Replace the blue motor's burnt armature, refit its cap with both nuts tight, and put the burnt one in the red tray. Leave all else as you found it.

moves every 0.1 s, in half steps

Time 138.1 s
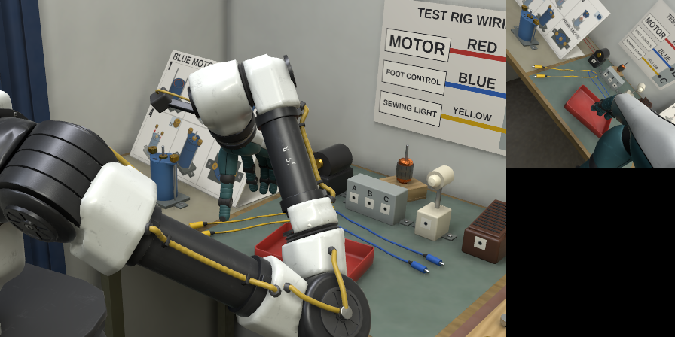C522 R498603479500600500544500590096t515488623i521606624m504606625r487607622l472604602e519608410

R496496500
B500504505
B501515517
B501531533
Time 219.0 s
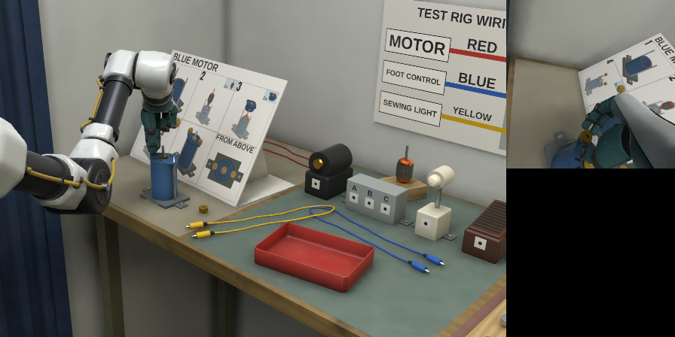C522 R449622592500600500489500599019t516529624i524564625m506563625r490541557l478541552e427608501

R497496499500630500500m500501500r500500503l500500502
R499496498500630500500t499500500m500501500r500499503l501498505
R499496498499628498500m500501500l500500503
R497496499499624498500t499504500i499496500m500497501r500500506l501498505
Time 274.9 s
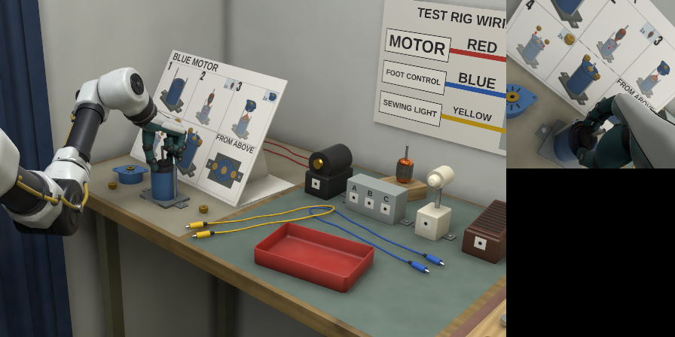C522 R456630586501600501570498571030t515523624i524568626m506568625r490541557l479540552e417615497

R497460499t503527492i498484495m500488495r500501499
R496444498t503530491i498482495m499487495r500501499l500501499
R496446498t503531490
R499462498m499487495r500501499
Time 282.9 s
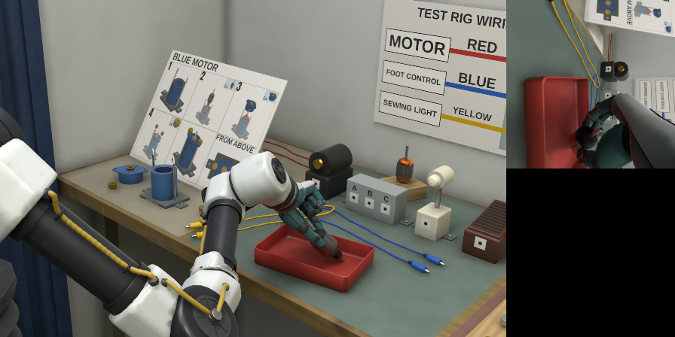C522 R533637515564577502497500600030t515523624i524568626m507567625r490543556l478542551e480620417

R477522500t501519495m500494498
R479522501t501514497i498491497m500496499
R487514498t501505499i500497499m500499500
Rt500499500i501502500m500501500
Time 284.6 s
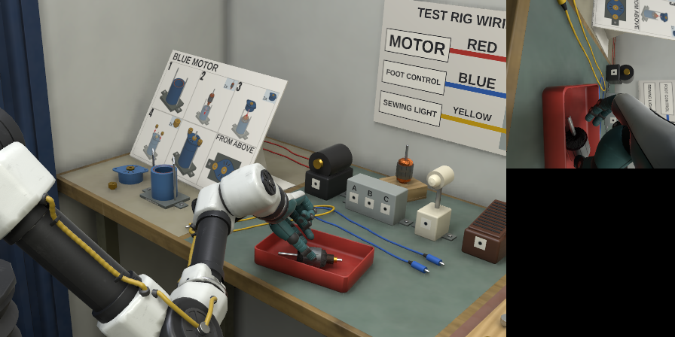C522 R529642514564577502497500600053t515512624i524580626m507581625r490540566l478539559e476623417

R496486500t501502500i500501500
R493466500
R491440501
R488422500t500499500
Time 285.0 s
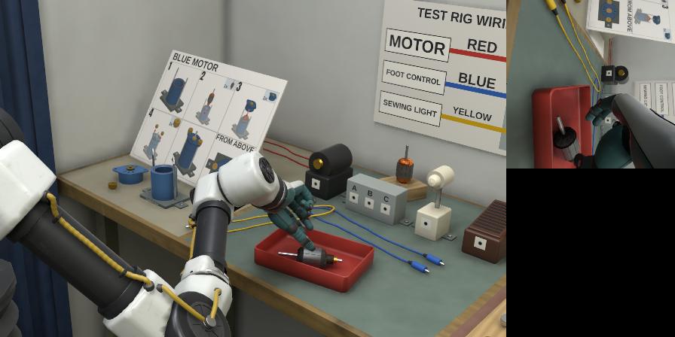C522 R528635515564577502497500600052t515514624i524581626m507581625r490540566l478539559e478621417

R491418501499500514500
R499424498499500538500
R508430498498500559500t500499500
R518438494497500569500
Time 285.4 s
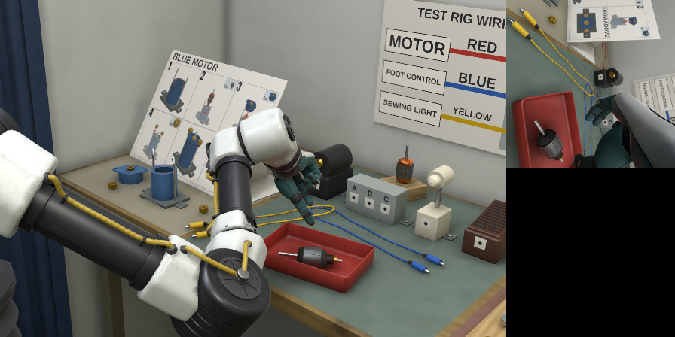C522 R528623514543590501497500600053t515513624i524581626m507581625r490540566l478539559e490606416

R524444493497500576500
R532446490498506575500
R553448480505528555500
R578452467504552530500
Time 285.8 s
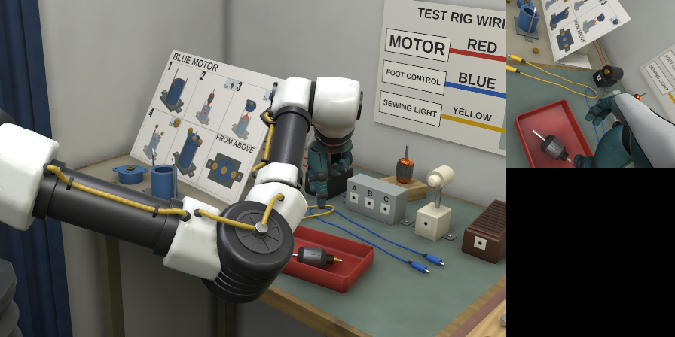C522 R535614512503600500508500600053t515513624i524581626m507581625r490540566l478539559e497592421

R602466453502568511500
R611480448501572502500
R617492447500570500500
R618494448501570497500
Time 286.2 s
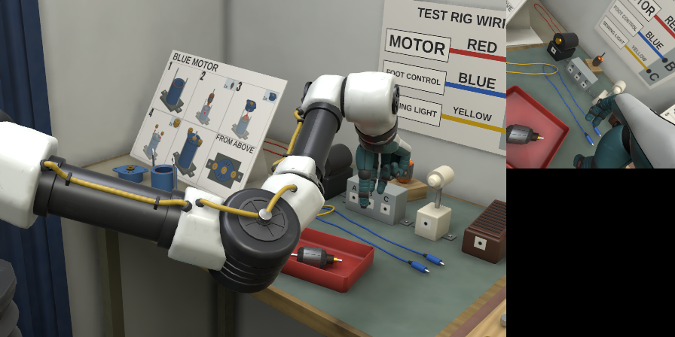C522 R556610502499600500551500586053t515513624i524581626m507581625r490540566l478539559e499587419

R621496449499570498500
R619496450499568498500
R607496453499564498500m500501500
R595496457499558498500
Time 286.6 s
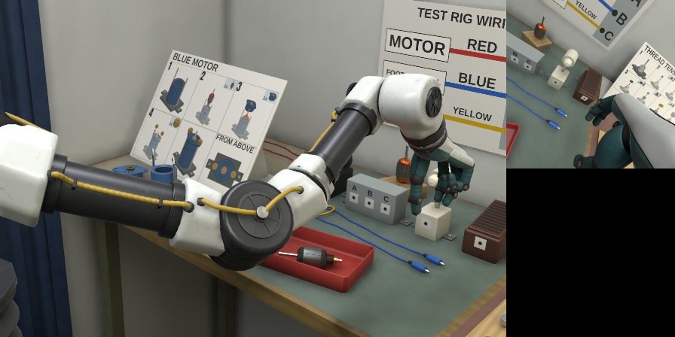C522 R579610493499600501583500556053t515513624i524581626m507581625r490540566l478539559e498589432

R573496466498546497500
R538498482
R509498495498508497500
hold
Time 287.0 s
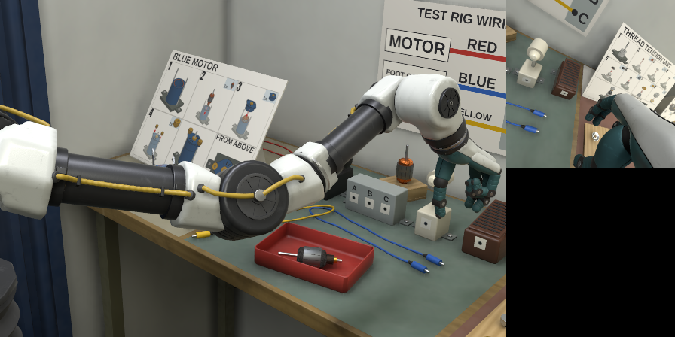C522 R587610490499600501590500543053t515513624i524581626m507582625r490540566l478539559e497586443

hold
hold
hold
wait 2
R493494497
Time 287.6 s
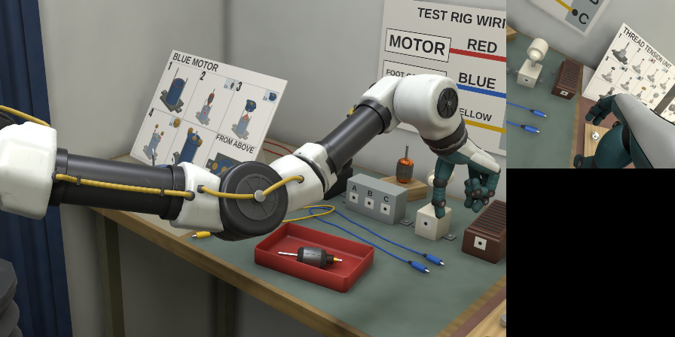C522 R586610490500600500590500543053t515513624i524581626m507582625r490540566l478539559e497586443

hold
hold
hold
hold
B504496506
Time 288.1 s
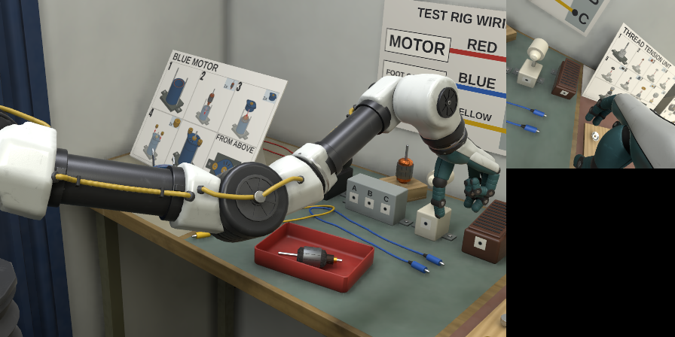C522 R586610490500600500590500543053t515513624i524581626m507582625r490540566l478539559e497586443

B513488516
B524479529
R504506507498500501500 B534471540
B541466549
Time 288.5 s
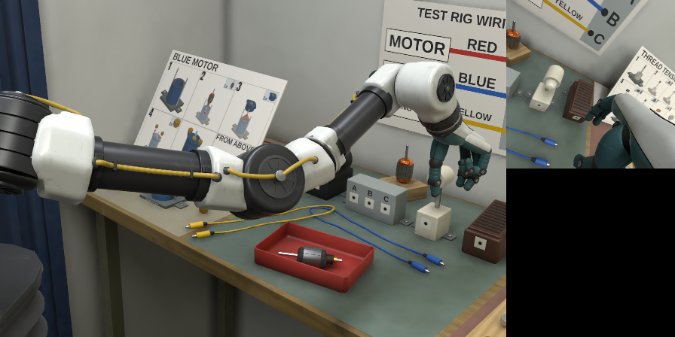C522 R591610516500600501586500551053t515513624i524581626m507582625r490540566l478539559e504586458

B546462554
B548460557
B547461556
B544464553
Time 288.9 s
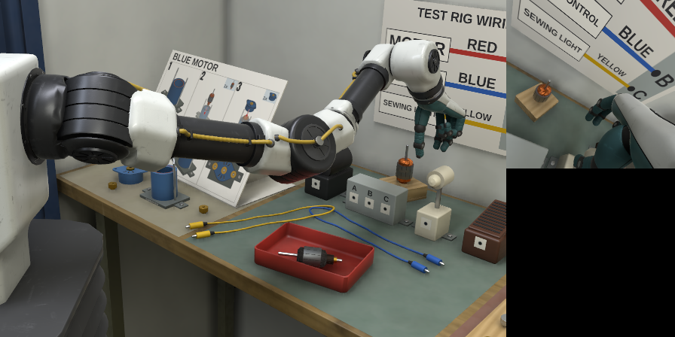C522 R595610566500600500577500564053t515513624i524581626m507582625r490540566l478539559e518586493

B537470544
B529475536
B519484524
B509493511
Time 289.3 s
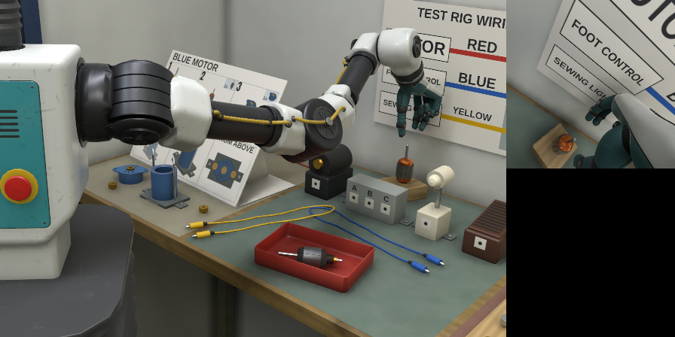C522 R593610594500600499571501571053t515513624i524581626m507582625r490540566l478539559e524587517

R495492487
hold
hold
R498504501
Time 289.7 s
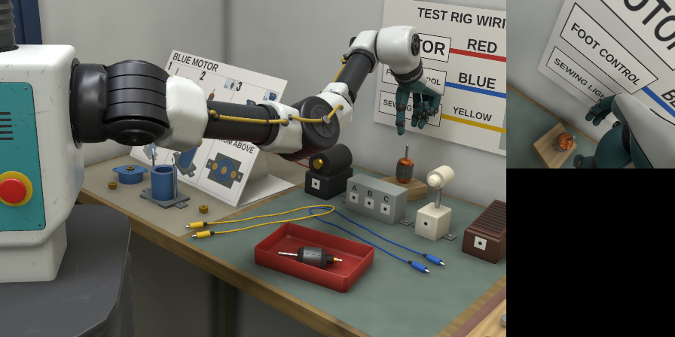C522 R592609592500600500571500571053t515513624i524581626m507582625r490540566l478539559e524586518

hold
hold
hold
hold
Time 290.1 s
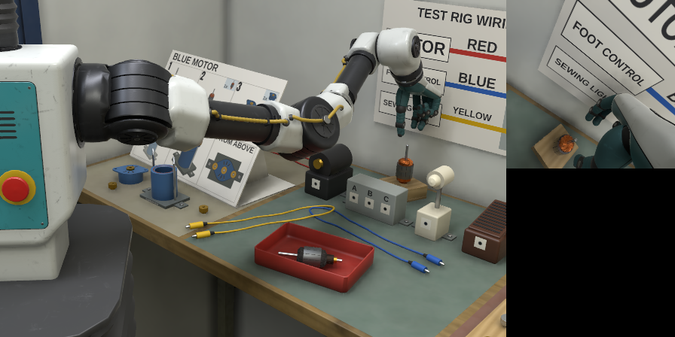C522 R592610593500600500571500571053t515513624i524581626m507582625r490540566l478539559e524586519

R497494495
hold
hold
R497518499
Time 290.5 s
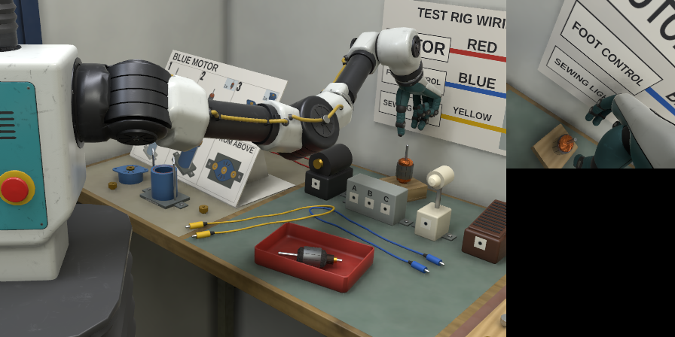C522 R593610593500600500571500571053t515513624i524581626m507582625r490540566l478539559e524586519

R498540504
R497556502
R497556499
R498554497
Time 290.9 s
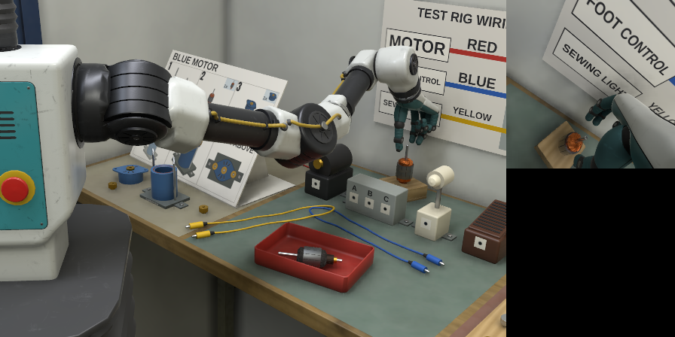C522 R593621594500600500571500571053t515513624i524581626m507582625r490540566l478539559e523589518

R496550498
R495542496
R495534496
R497524495
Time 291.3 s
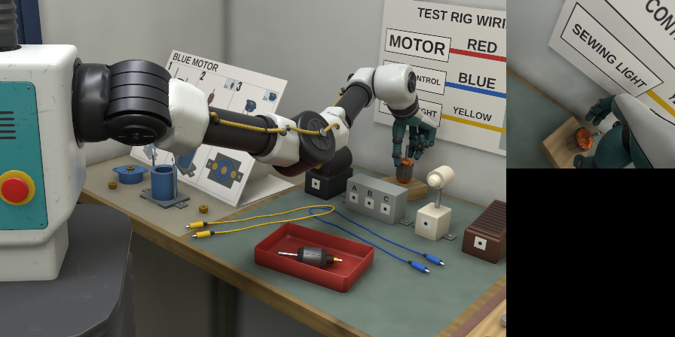C522 R593628594500600500571500571053t515513624i524581626m507582625r490540566l478539559e522593517

R497518495
hold
hold
R496496498
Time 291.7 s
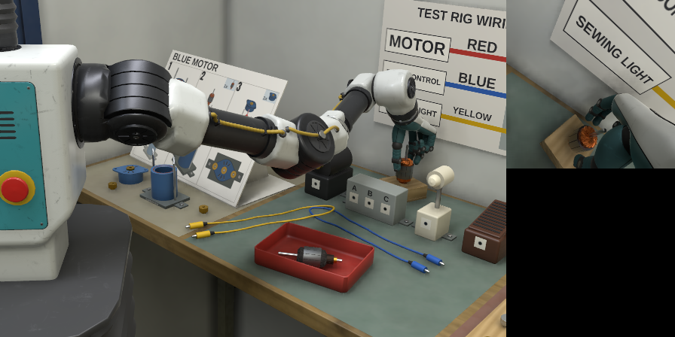C522 R593631594500600500571500571053t515513624i524581626m507582625r490540566l478539559e522594517

Rt500505500i500495500m500495500
hold
Rt500505500i500495500
Rt500504500i500494500m500496501
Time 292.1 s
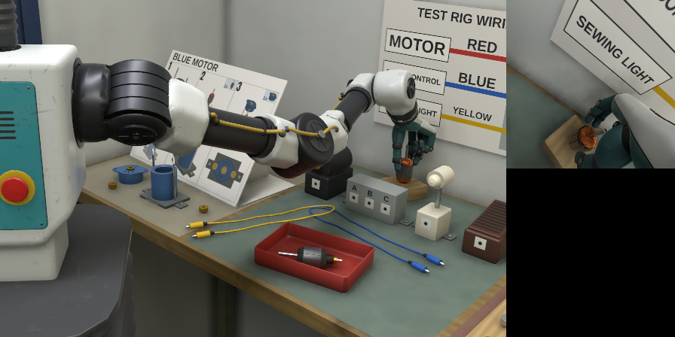C522 R593632594500600500571500571044t515518624i524576626m507577625r490540566l478539559e522594517

Rt500504500i500494500m500496501
Rt500504500i500494500m500495500
Rt500504500i500494500m500494500
Rt500504500i500494500m500494500
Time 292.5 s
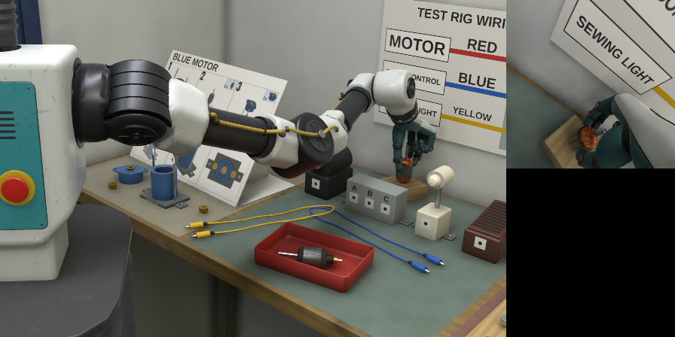C522 R593631594500600500571500571034t515521624i524570626m507572625r490540566l478539559e522594517

Rt500499500i500498500m500495500
Rt500501499i499498499m500499499
Rt501513497i499493498m499495498r500500499l501500499
Rt502524494i498488497m499491496r500500497l501500497
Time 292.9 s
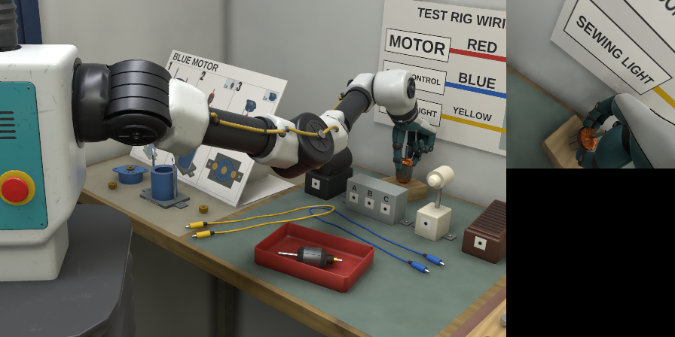C522 R593632594500600500571500571031t515522624i524567625m506569625r490540566l479539559e522594517

Rt502530491i498485496m499487495
Rr500500497
Ri498484495m500487495r500500497l500500498
R497494495l500500498
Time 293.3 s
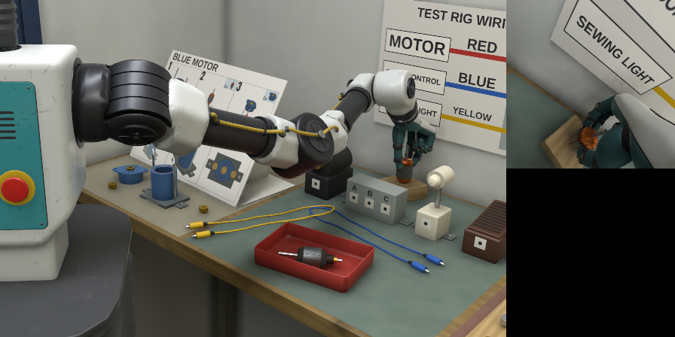C522 R593632594500600500571500571029t515523624i524567626m506568625r490540562l479540555e522594517

Rr500500497l500501498
hold
Rr500500497l500501498
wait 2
Rr499501498l500501498
R497492495
hold
Rr500502499
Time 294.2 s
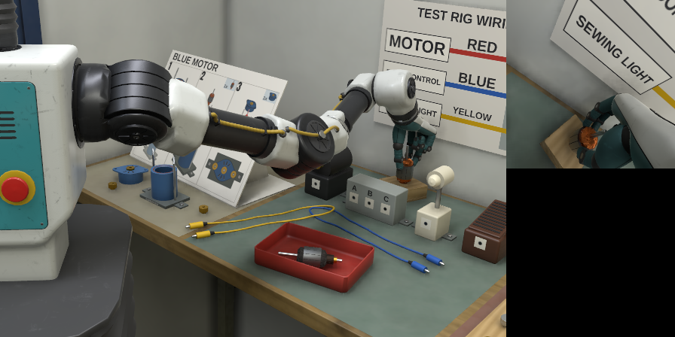C522 R593631594500600500571500571029t515523624i524567626m506568625r490541556l478542551e522594517

hold
hold
R497480495
R497468495
R497448495
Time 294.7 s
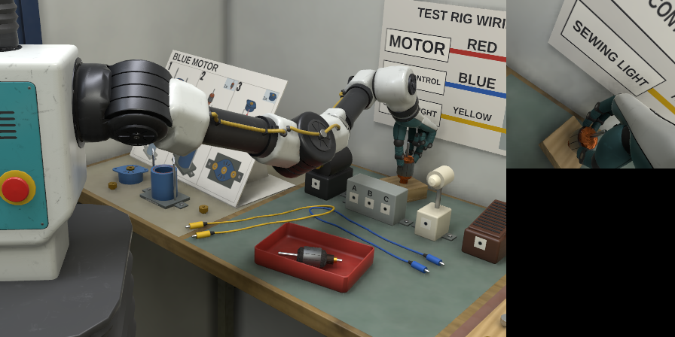C522 R593629594500600500571500571029t515523624i524567626m506568625r490542556l478542551e522593517

R495436496
R495426496
R495422496
R495408496
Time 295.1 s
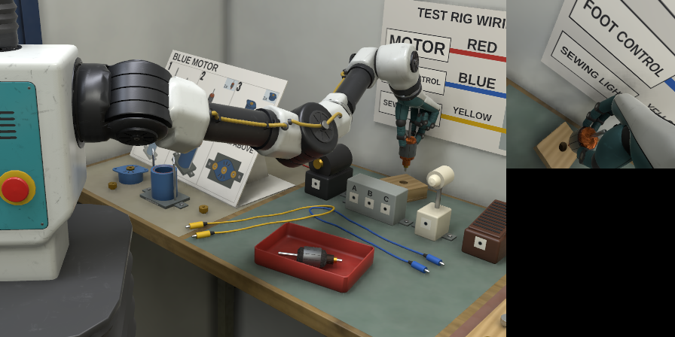C522 R593616594500600500571500571029t515523624i524567626m506568625r490542556l478542551e523589518

R495398496
R495422496
R495460496
hold
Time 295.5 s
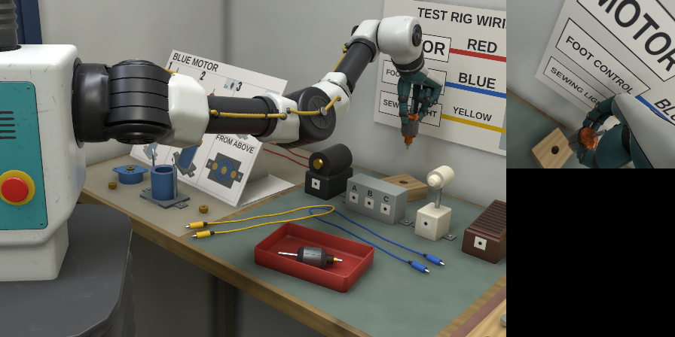C522 R593604594500600500571500571029t515523624i524567626m506568625r490542556l478542551e523583522

hold
hold
hold
R494494494
R494496494
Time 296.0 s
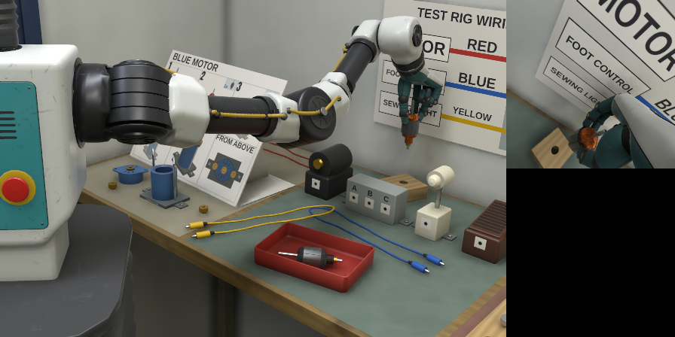C522 R593605594500600500571500571029t515523624i524567626m506568625r490542556l478542551e523583522

hold
hold
hold
hold
B497505497
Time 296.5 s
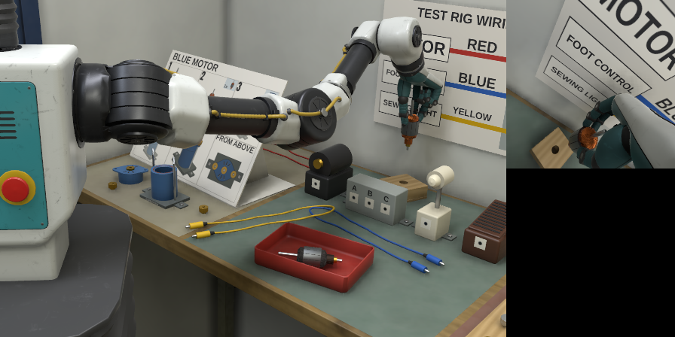C522 R593605594500600500571500571029t515523624i524567626m506568625r490542556l478542551e523583522

B491515492
B483526487
B477536482
B472543478
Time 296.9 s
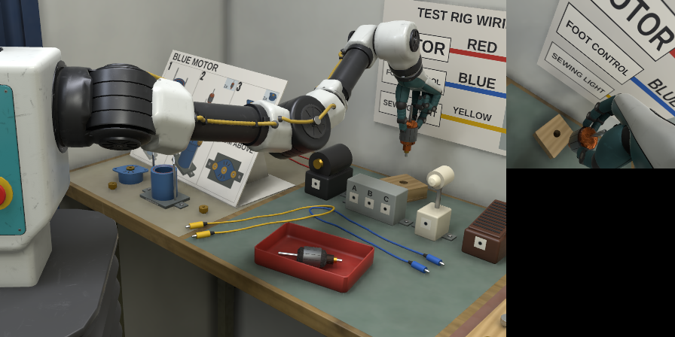C522 R588605582500600500573500569029t515523624i524567626m506568625r490542556l478542551e516584511

B469549475
R494496494 B468551474
R496500498 B468552474
B469550474
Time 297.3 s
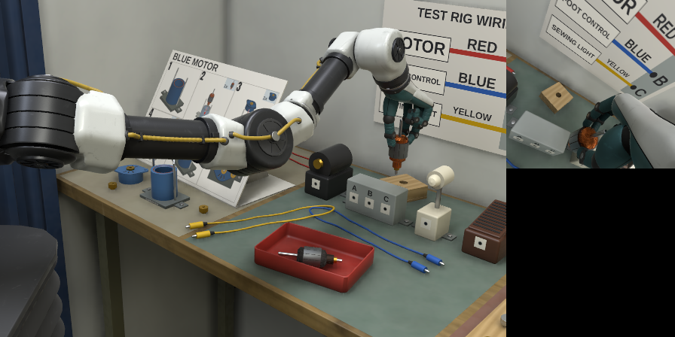C522 R576604553500600500578500563029t515523624i524567626m506568625r490542556l478542551e499583489

R498498501 B472546476
Rt504528491 B476539479
B481529485
B487519490
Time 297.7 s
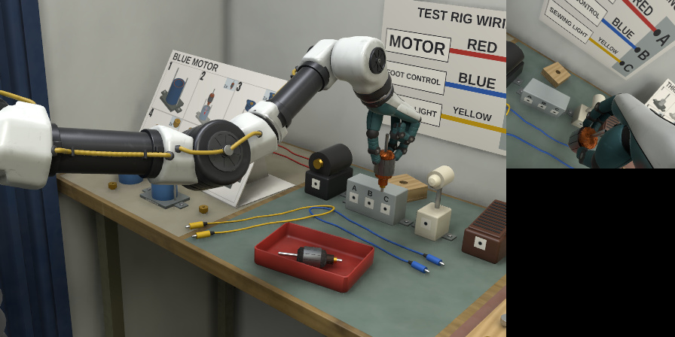C522 R566604534500600500581500558029t515523624i524567626m506568625r490542556l478542551e484583473

B494509496
R502498503
hold
hold
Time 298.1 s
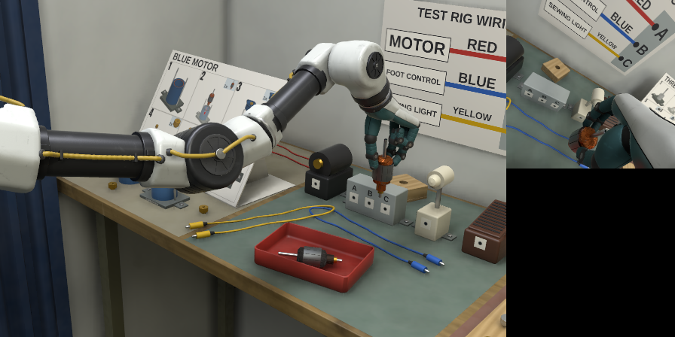C522 R564605530500600500582500557029t516523624i524567626m506568625r490542556l478542551e482582471

hold
hold
hold
hold
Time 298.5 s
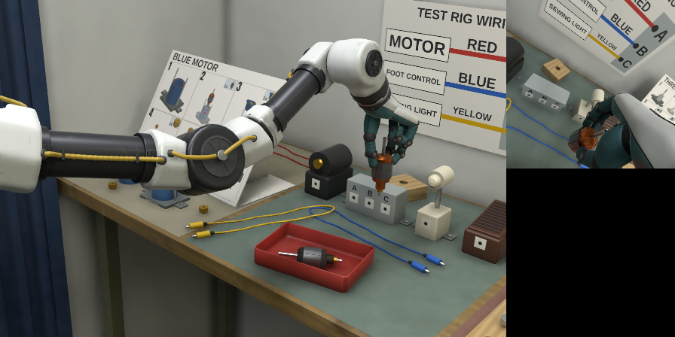C522 R564605530500600500582500557029t516523624i524567626m506568625r490542556l478542551e482583471

hold
hold
hold
hold
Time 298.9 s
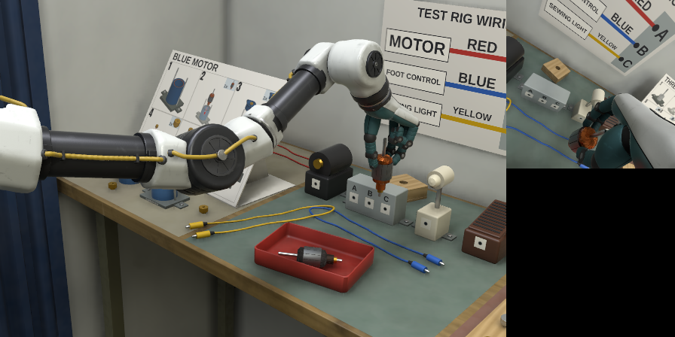C522 R564605530500600500582500557029t516523624i524567626m506568625r490542556l478542551e482583471

R455492518500498500500
R411492539500496500500
R380492557500494500500
R378492557500494500500
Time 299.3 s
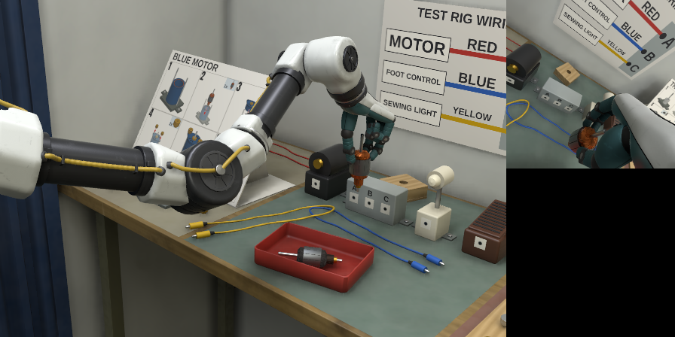C522 R551605536500600500581500559029t516523624i524567626m506568625r490542556l478542551e481590469

R380490557500494500500t502528491m499487496
R382492556501494502500
R382490556501494502500
R382490556
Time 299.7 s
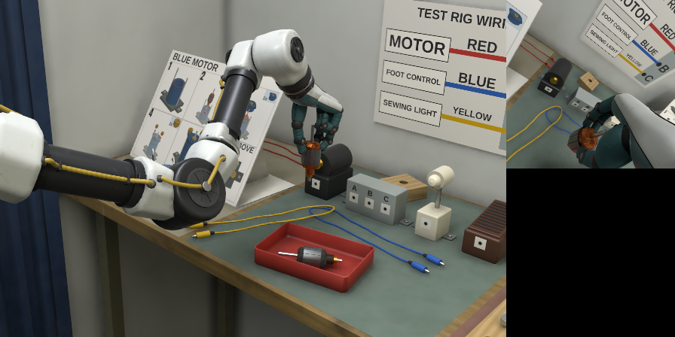C522 R530604547500600500578500562029t516523624i524567626m506568625r490542556l478542551e474598474

R383490558500494500500
R383490558500494500500
R385492557500494500500
R382492556500494500500
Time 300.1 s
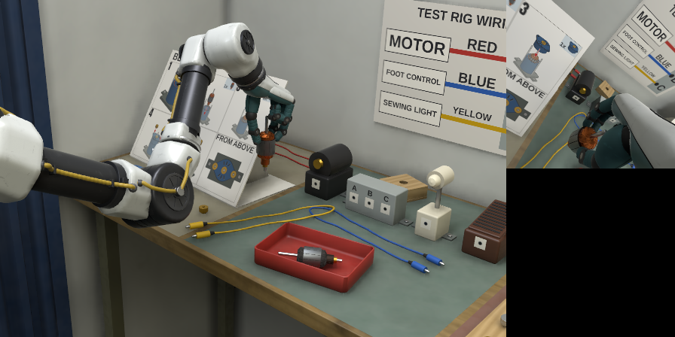C522 R511604557500600500576500564029t515523624i524567626m506568626r490542556l478542551e461604486

R382492556500494500500
R382490556500494500500
R385490557500494500500
R385492557500494500500
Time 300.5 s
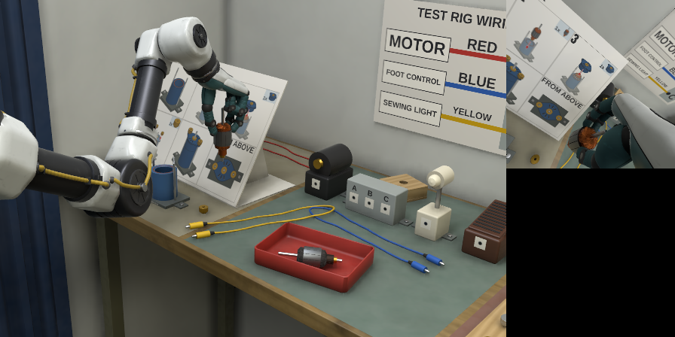C522 R486603570500600500574500568029t515523624i524567626m506568626r490542556l478542551e443605497

R385492557500494500500
R382492556501494502500
R382492556501494502500
R392492553500494500500
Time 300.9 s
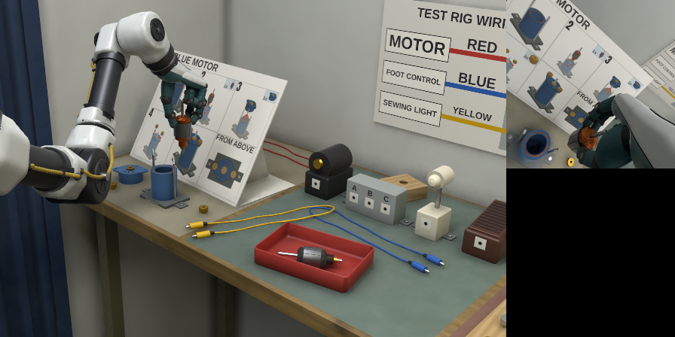C522 R467603579500600500571500570029t515523624i524567626m506568626r490542556l478542551e426603504

R425492535
hold
R495494499
Rt501528491m500487495
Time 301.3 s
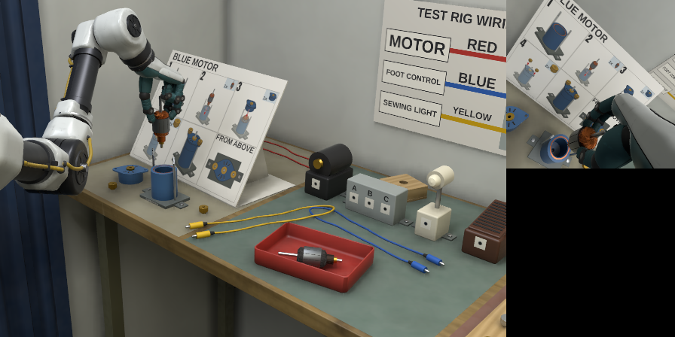C522 R455602586500600500570500571029t515523624i524567626m506568626r490542556l478542551e419601507

hold
hold
hold
R497494499
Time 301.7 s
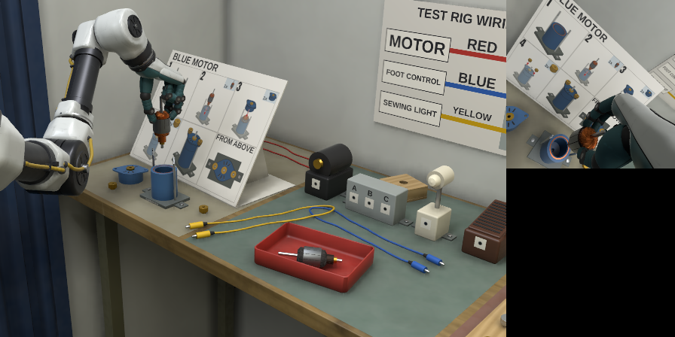C522 R455602586500600500570500572029t514523624i524567626m506568626r490542556l478542551e419601507

hold
hold
R499494498
hold
hold
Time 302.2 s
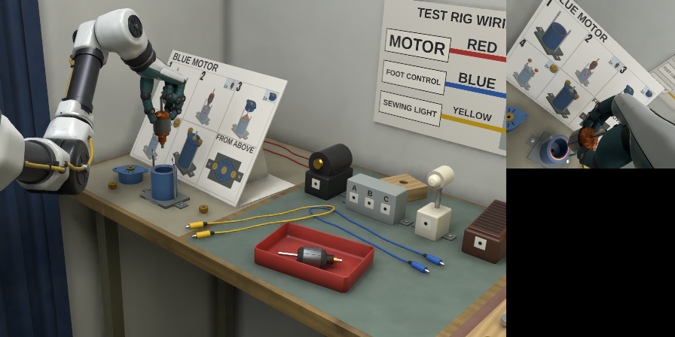C522 R455602586500600500570500572029t514523624i524567626m506568626r490542556l478542551e419601507

R499508498
R499522498
R499542498
R499552498
